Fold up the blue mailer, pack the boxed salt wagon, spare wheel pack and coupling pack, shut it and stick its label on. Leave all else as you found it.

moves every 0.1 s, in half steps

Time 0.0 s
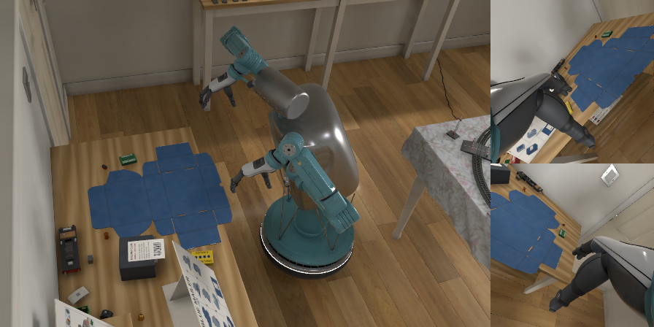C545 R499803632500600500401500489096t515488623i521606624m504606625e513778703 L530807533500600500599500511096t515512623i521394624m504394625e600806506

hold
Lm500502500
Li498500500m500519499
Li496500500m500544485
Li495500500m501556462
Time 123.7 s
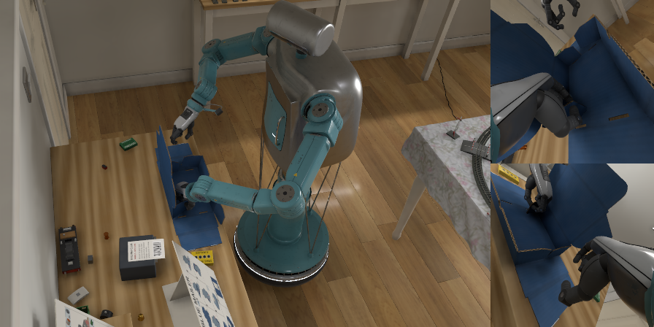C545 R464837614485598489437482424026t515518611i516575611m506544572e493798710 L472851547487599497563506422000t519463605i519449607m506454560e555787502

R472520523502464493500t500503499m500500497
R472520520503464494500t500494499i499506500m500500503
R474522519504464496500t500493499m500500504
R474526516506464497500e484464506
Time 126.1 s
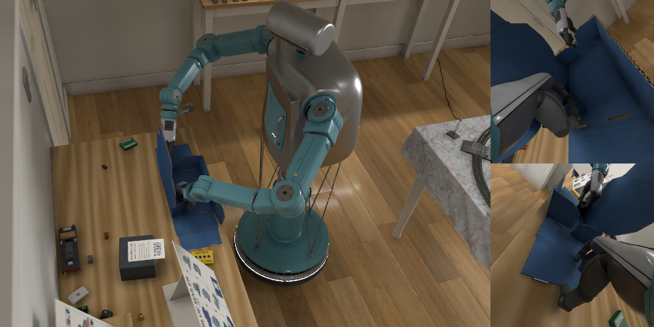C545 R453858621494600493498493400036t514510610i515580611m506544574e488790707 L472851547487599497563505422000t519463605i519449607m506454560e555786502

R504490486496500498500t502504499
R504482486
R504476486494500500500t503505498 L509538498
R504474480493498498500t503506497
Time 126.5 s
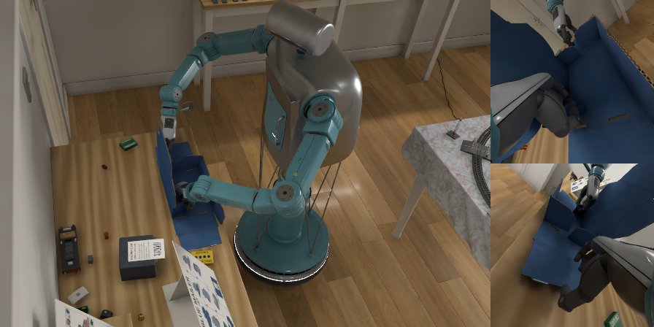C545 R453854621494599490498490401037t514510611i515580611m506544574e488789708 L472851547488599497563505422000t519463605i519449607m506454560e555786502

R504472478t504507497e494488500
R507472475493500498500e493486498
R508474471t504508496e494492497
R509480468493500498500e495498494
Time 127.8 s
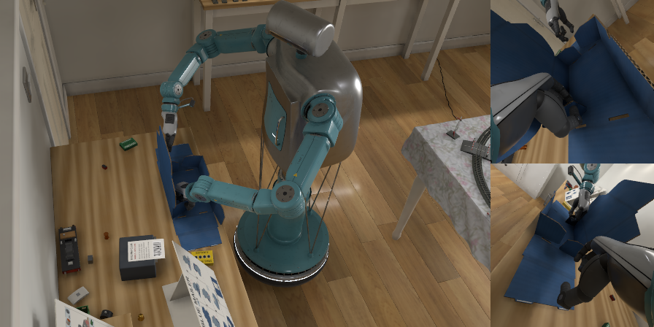C545 R454847618495599484498484401033t516513609i515580611m506544574e487787709 L472851547487599497563505422000t519463605i519449607m506454560e555786502

R484530547
R489540532
R492542515
R494538503
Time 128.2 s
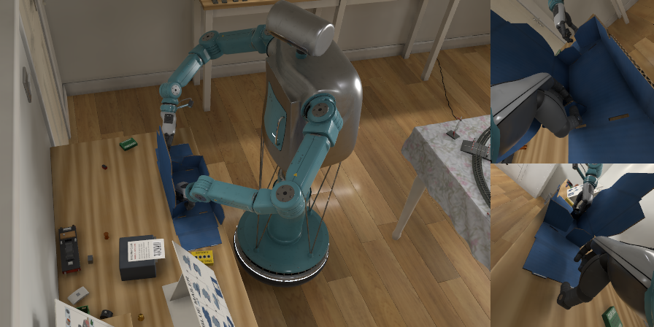C545 R452855624495599484499484401033t516513609i515580611m506544574e490790712 L472851547487599497563505422000t519463605i519449607m506454560e555786502

R497532497
R499522496
R501512489
R502506485500500500500
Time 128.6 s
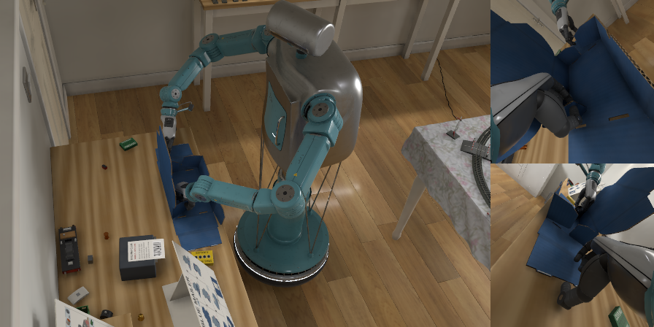C545 R453858624495599484498484401033t515513609i515580611m506544574e491793711 L472851547487599497563505422000t519463605i519449607m506454560e555786502

R504504483t500500501
R502504485
R502504487
R502506487499500499500
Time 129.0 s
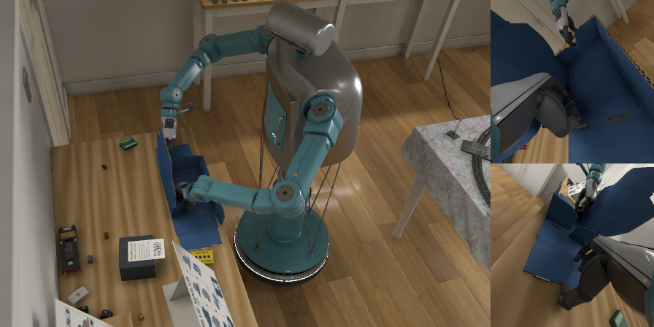C545 R453858622494599484498484401035t515512610i515580611m506544574e490792710 L472851547487599497563505422000t519463605i519449607m506454560e555786502

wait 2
R501504489
R502504487496500498500t500502500
R502502487t500503500
hold
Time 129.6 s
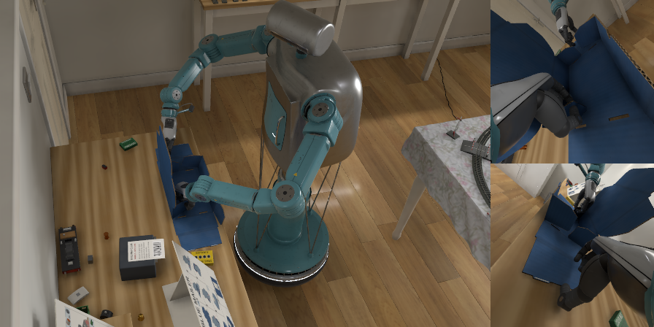C545 R453857621495598483498483401036t514511610i515580611m506544574e490793710 L472851547487599497563505422000t519463605i519449607m506454560e555786502

R502502487t501504499
R502500487t501505499
Rt501505498
R501498489t502506498
R501494489t502506497
R502492487t502506497
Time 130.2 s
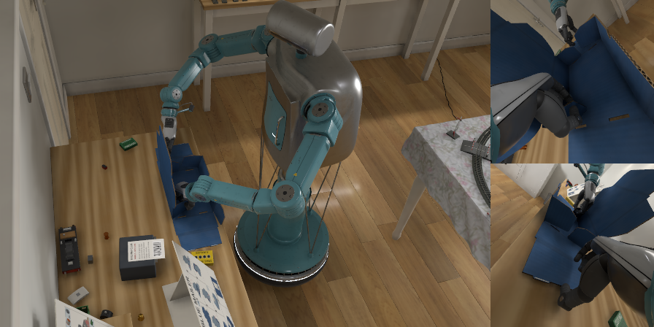C545 R453856621495598483498483402035t515511610i515580611m506544574e490793710 L472851547487599497563505422000t519463605i519449607m506454560e555786502

Rt503506497e494492497
Rt503506497
Rt503507497
hold
Rt503507497
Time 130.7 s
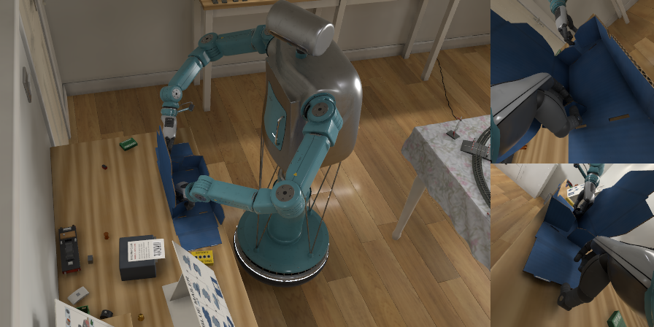C545 R453856621495598483498483402035t515512610i515580611m506544574e490791710 L472851547487599497563505422000t519463605i519449607m506454560e555786502

R502494485
R502490485t504507497
R502486482497500500500
R504486480t504507497
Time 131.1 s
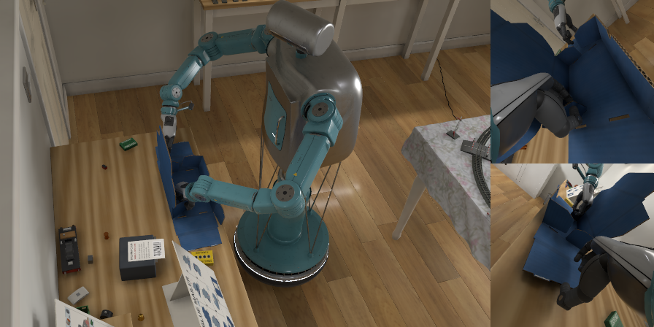C545 R453855621495598483498482402035t516512609i515580611m506544574e490791711 L472851547487599497563505422000t519463605i519449607m506454560e555786502

R505484479
R499486490t498499501
R497486494t497496503
R499486493499500499500t497495503
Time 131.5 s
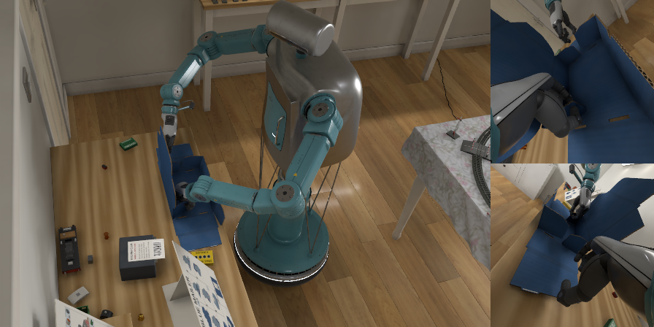C545 R454850618495598481498481402031t517516609i515580611m506544574e489789710 L472852547488599497563505422000t519464606i519450607m506455560e555786502

R500488492
R499488490t499498500
R501490489499500501500
R501492489
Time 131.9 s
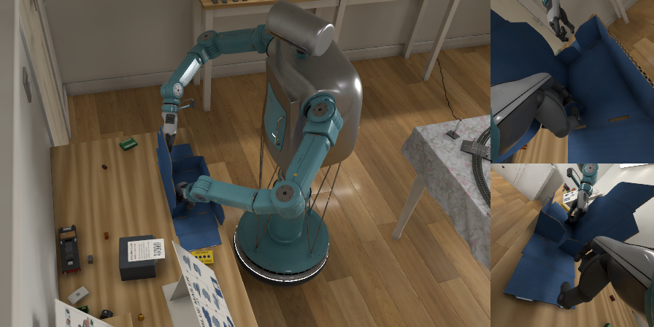C545 R455848616494598480499480402033t515513609i515580611m506544574e488789710 L472852547488599497563505422000t519464606i519450607m506455560e555786502

R501492489499500499500
R501492489
R499496493
hold
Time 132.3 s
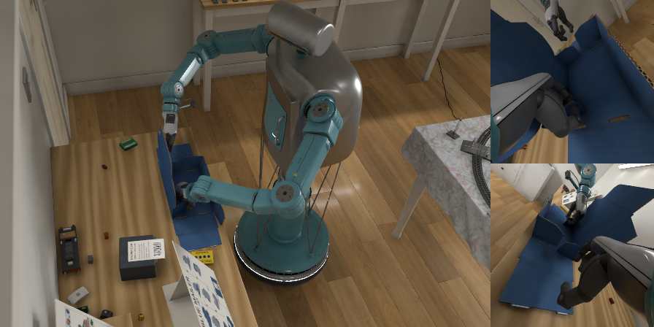C545 R455846615495598480498480402033t515513609i515580611m506544574e488788709 L472852547488599497563505422000t519464606i519450607m506455560e555786502

hold
R490508525493500501500
R482516549484500501500
R482528549479500500500
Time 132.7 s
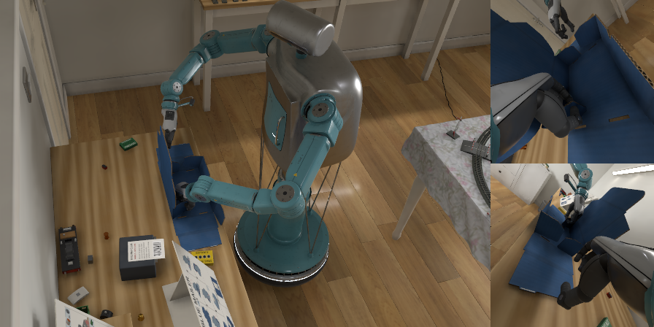C545 R454847620495597475499474403033t515513609i515580611m506544574e491790714 L472852546488599497563505422000t519464606i519450607m506455560e555786502

R489536532479500500500
R494538517486500499500
R496534504
R496526498
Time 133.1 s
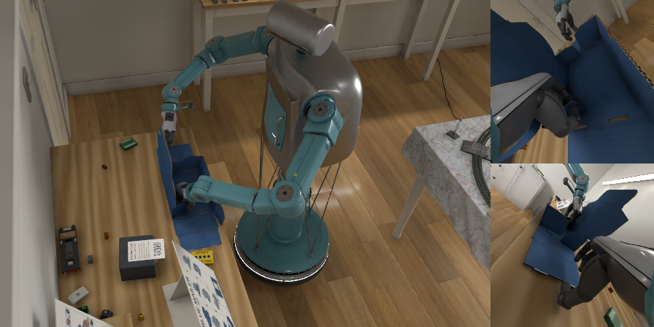C545 R452855624495593464499464407033t515513609i515580611m506544574e496798715 L472852547488599497563505422000t519464606i519450607m506455560e555786502

R499518496
R501510489
R502504485
R504504483e492494494
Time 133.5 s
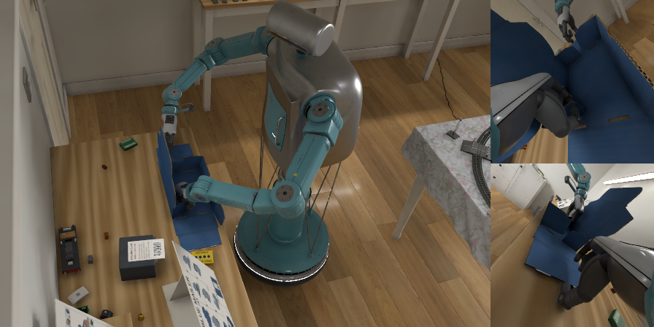C545 R453856622495593464499464407033t515513609i515580611m506544574e496799714 L472852547488599497563505422000t519464606i519450607m506455560e555786502

R502504485e492494494
R501502489e496498496
R499502490t500500501e497502497
R499498490e499500499
